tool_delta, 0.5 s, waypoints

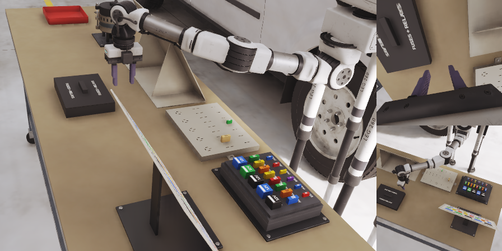R -157 594 1213, 1 100 0, 91 -1 43, 45. Base. Camera 687, 5 52 85, 100 -9 0

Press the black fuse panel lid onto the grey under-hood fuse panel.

R500499500500500500500 B513486500
